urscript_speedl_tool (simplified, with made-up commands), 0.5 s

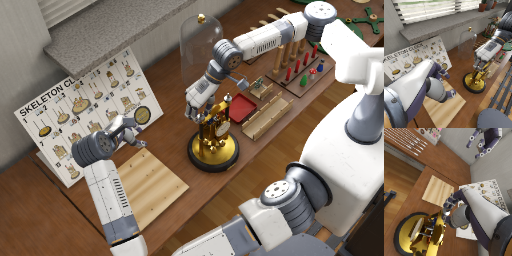R 6 1062 816, 0 100 0, -83 0 -56, 18, tips 14 31 124, 24 64 125, 6 64 125, -9 40 59, -21 39 53. L -164 958 667, 54 82 19, 34 0 -94, 21, tips 16 -22 124, 15 -72 126, 6 -43 74, -10 -40 66, -22 -39 59. Base. Camera 1322, -2 81 59, 100 2 0

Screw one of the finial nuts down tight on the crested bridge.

right: speedl(in_tool([0.000, 0.000, 0.001, 0.01, 0.00, 1.64]), a=5)
right: rq_move(247)
right: set_thumb([0.000, 0.003, -0.001])
right: set_index([0.000, -0.003, -0.001])
right: set_middle([0.000, -0.002, -0.002])
right: set_ring([-0.001, 0.003, -0.004])
right: set_little([-0.001, 0.004, -0.004])
left: speedl(in_tool([0.000, 0.000, 0.000, 0.00, 0.00, 0.00]), a=5)
left: rq_move(199)
left: set_thumb([0.000, 0.000, 0.000])
left: set_index([0.000, 0.000, 0.000])
left: set_middle([0.000, 0.000, 0.000])
left: set_ring([0.000, 0.000, 0.000])
left: set_little([0.000, 0.000, 0.000])
set_base([0.000, 0.000, 0.000])
